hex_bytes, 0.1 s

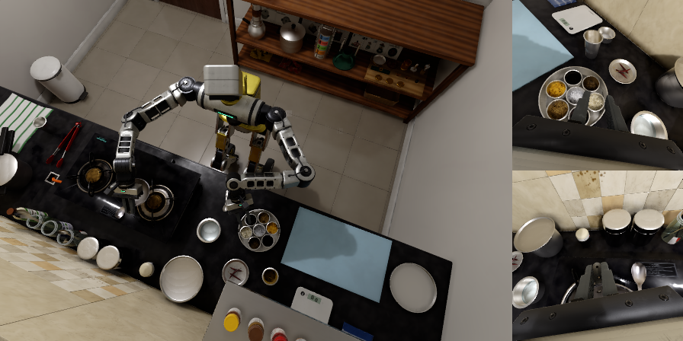R -543 1088 204, -9 70 -70, -99 0 13, 14. L -59 1144 161, 19 71 -68, -96 0 -28, 28. Base. Camera 1309, -1 94 33, 100 1 0

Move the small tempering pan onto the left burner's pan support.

8147278398178007E5FFF800800800800800800BF9800800800
